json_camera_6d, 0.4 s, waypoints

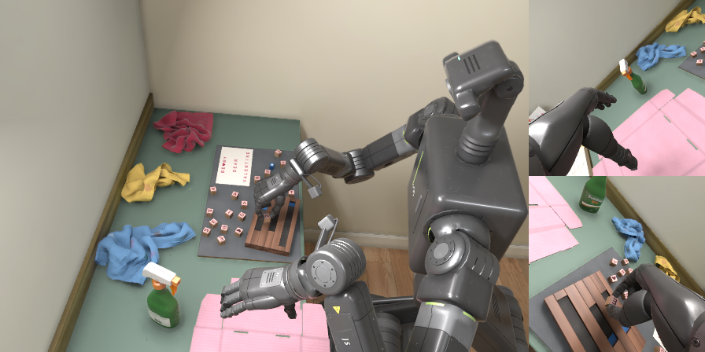R 7 109 1230, -8 71 70, -97 12 -23, 5, tips 15 33 124, 16 60 126, 7 45 62, -10 41 56, -22 41 51. L -7 240 812, -8 71 70, 97 21 -10, 96, tips 15 12 123, 21 -106 124, 4 -106 125, -13 -107 122, -28 -104 102. Base. Camera 1014, 8 -71 -70
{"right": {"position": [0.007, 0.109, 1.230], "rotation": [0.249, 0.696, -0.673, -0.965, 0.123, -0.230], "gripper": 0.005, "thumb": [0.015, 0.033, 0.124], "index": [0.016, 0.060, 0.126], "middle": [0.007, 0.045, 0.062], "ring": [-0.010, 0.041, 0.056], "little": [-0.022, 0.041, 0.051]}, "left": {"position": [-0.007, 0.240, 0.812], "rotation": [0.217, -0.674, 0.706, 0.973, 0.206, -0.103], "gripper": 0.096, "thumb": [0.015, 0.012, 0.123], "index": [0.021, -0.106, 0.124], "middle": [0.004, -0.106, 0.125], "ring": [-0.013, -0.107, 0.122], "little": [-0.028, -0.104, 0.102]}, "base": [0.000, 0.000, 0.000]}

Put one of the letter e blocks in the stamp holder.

{"right": {"position": [0.055, 0.156, 1.195], "rotation": [-0.203, 0.677, -0.708, -0.976, -0.197, 0.092], "gripper": 0.000, "thumb": [0.017, 0.046, 0.120], "index": [0.018, 0.048, 0.121], "middle": [0.007, 0.045, 0.062], "ring": [-0.010, 0.043, 0.056], "little": [-0.021, 0.041, 0.051]}, "left": {"position": [-0.006, 0.240, 0.811], "rotation": [0.217, -0.673, 0.707, 0.973, 0.207, -0.102], "gripper": 0.096, "thumb": [0.015, 0.012, 0.123], "index": [0.021, -0.106, 0.124], "middle": [0.004, -0.106, 0.125], "ring": [-0.013, -0.107, 0.122], "little": [-0.028, -0.104, 0.102]}, "base": [0.000, 0.000, 0.000]}
